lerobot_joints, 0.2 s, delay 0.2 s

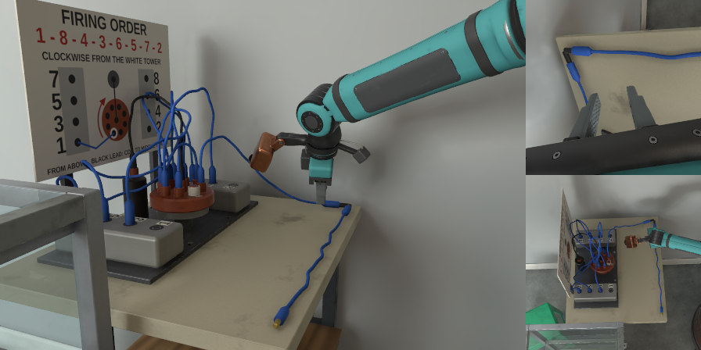R joints 47 6 104 -28 53 -25, 487 -581 883, -6 -49 -87, 13 86 -50, 38. Camera 571 387 1142, 5 -97 -22, -100 -5 0
{"j1.pos": 47.1, "j2.pos": 6.3, "j3.pos": 103.8, "j4.pos": -28.3, "j5.pos": 52.7, "j6.pos": -24.7, "grip.pos": 34}

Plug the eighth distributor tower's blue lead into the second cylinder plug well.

{"j1.pos": 52.2, "j2.pos": 13.3, "j3.pos": 94.7, "j4.pos": -24.3, "j5.pos": 63.5, "j6.pos": -48.7, "grip.pos": 34}
